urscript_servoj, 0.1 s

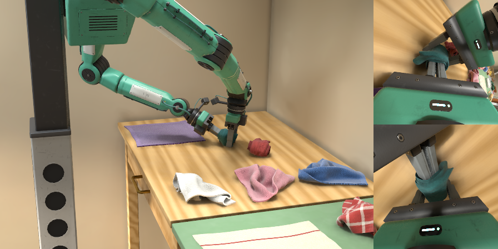R joints 54 -13 -103 35 79 -61 -93, 548 125 157, -11 4 -99, 55 84 -2, 51. L joints -3 23 -32 87 -148 12 -150, 524 136 175, 73 -47 -50, -8 -78 62, 4. Torso joints 885. Base. Camera -136 -1748 846, 25 92 -30, 97 -26 0
servoj([0.9463, -0.2253, -1.8060, 0.6145, 1.3705, -1.0670, -1.6233]) # right
rq_move(138) # right
servoj([-0.0609, 0.3988, -0.5571, 1.5129, -2.5873, 0.2103, -2.6157]) # left
rq_move(246) # left
set_torso([0.885])
set_base([0.000, 0.000, 0.0000])

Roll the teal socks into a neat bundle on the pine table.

servoj([0.9446, -0.2315, -1.8040, 0.6019, 1.3731, -1.0676, -1.6330]) # right
rq_move(147) # right
servoj([-0.0600, 0.4000, -0.5601, 1.5137, -2.5869, 0.2105, -2.6168]) # left
rq_move(252) # left
set_base([0.000, 0.000, -0.0001])
